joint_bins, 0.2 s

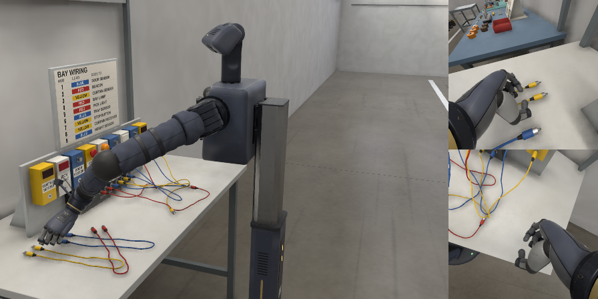R joints -34 66 42 110 78 -95 17, 312 -490 208, -50 21 -84, 84 -12 -53, 10, tips 18 29 107, 17 65 108, 6 43 75, -10 40 66, -22 39 60. L joints 64 48 -102 85 28 -77 164, 580 397 39, 47 2 -88, 4 -100 0, 11, tips 17 -29 107, 18 -65 107, 7 -44 74, -10 -41 66, -21 -39 59. Torso joints 830. Base. Camera -420 1534 803, 29 -91 -29, -95 -31 2

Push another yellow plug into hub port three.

128 128 128 128 128 128 128 28 128 128 128 128 128 128 128 128 128 128 128 128 128 128 128 127 125 129 122 128 131 127 28 128 128 128 128 128 128 128 128 128 128 128 128 128 128 128 128 128 128 128
